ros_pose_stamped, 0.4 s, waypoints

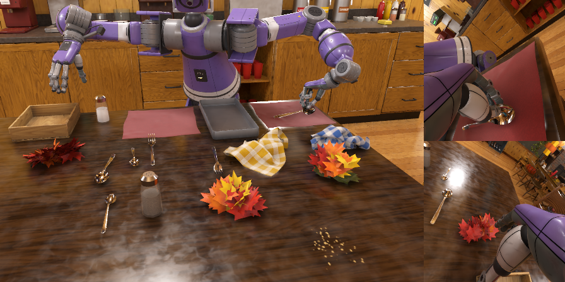R 497 -297 950, 0 0 -100, 100 0 0, 96, tips 15 -12 123, 21 106 124, 4 106 125, -13 107 122. L 41 465 785, 8 -26 -96, 63 76 -16, 0, tips 14 -43 123, 25 -56 126, 7 -61 124, -10 -43 56. Base. Camera 1397 418 1258, -87 -24 -44, -26 97 0
right_pose: {position: {x: 0.4969, y: -0.2974, z: 0.9500}, orientation: {x: 0.707, y: 0.707, z: 0.000, w: 0.001}}
right_gripper: {position: 0.0960}
right_thumb: {thumb_x: 0.0149, thumb_y: -0.0120, thumb_z: 0.1231}
right_index: {index_x: 0.0211, index_y: 0.1056, index_z: 0.1242}
right_middle: {middle_x: 0.0039, middle_y: 0.1063, middle_z: 0.1253}
right_ring: {ring_x: -0.0126, ring_y: 0.1067, ring_z: 0.1216}
left_pose: {position: {x: 0.0410, y: 0.4649, z: 0.7849}, orientation: {x: 0.328, y: 0.934, z: -0.112, w: 0.081}}
left_gripper: {position: 0.0003}
left_thumb: {thumb_x: 0.0138, thumb_y: -0.0434, thumb_z: 0.1230}
left_index: {index_x: 0.0247, index_y: -0.0559, index_z: 0.1256}
left_middle: {middle_x: 0.0066, middle_y: -0.0613, middle_z: 0.1241}
left_ring: {ring_x: -0.0099, ring_y: -0.0430, ring_z: 0.0558}
base: {forward: 0.0000, left: 0.0000, turn_left: 0.000}

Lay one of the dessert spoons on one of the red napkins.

left_pose: {position: {x: 0.0409, y: 0.4648, z: 0.7850}, orientation: {x: 0.329, y: 0.935, z: -0.108, w: 0.079}}
left_gripper: {position: 0.0208}
left_thumb: {thumb_x: 0.0147, thumb_y: -0.0300, thumb_z: 0.1240}
left_index: {index_x: 0.0244, index_y: -0.0652, index_z: 0.1256}
left_middle: {middle_x: 0.0066, middle_y: -0.0693, middle_z: 0.1251}
left_ring: {ring_x: -0.0099, ring_y: -0.0405, ring_z: 0.0608}
base: {forward: -0.0007, left: 0.0000, turn_left: 0.000}
